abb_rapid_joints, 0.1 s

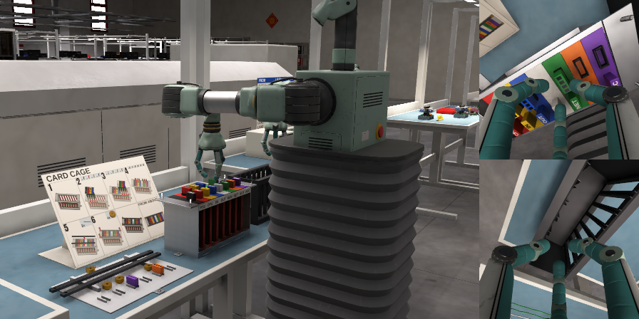R joints 108 63 -119 103 -111 89 -168, 466 -391 250, 1 1 -100, 100 -1 1, 30, tips 0 -23 147, 20 12 146, -20 11 147. L joints 88 11 -97 90 -121 97 -41, 493 -15 224, 0 -3 -100, -1 -100 3, 36, tips 0 25 146, 21 -12 146, -27 -13 147. Torso joints 450. Base. Camera -562 1376 627, 55 -81 -20, -83 -56 2
T_ROB_R: MoveAbsJ [108.1,62.8,-119.3,102.8,-111.1,89.0,-168.4], vmax, fine, tool0;
T_ROB_R: g_MoveTo 30.0;
T_ROB_R: Set_thumb [0.0,-23.0,146.5];
T_ROB_R: Set_index [19.8,11.7,146.1];
T_ROB_R: Set_middle [-20.1,11.3,146.7];
T_ROB_L: MoveAbsJ [88.5,11.2,-96.9,89.7,-120.9,97.1,-41.4], vmax, fine, tool0;
T_ROB_L: g_MoveTo 36.4;
T_ROB_L: Set_thumb [0.0,24.8,146.4];
T_ROB_L: Set_index [20.8,-12.3,146.3];
T_ROB_L: Set_middle [-26.6,-13.0,147.4];
Set_torso [450.3];
Set_base [0.0,0.0,0.0];

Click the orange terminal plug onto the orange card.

T_ROB_R: MoveAbsJ [108.0,62.6,-119.3,102.6,-111.0,89.0,-168.4], vmax, fine, tool0;
T_ROB_R: g_MoveTo 30.2;
T_ROB_R: Set_index [19.1,11.6,146.3];
T_ROB_R: Set_middle [-20.4,11.4,146.8];
T_ROB_L: MoveAbsJ [90.1,18.6,-97.0,97.2,-120.3,97.5,-41.6], vmax, fine, tool0;
T_ROB_L: g_MoveTo 34.7;
T_ROB_L: Set_thumb [0.0,24.7,146.5];
T_ROB_L: Set_index [20.8,-12.4,146.4];
T_ROB_L: Set_middle [-22.7,-12.4,146.4];
Set_base [-0.2,-0.2,0.0];
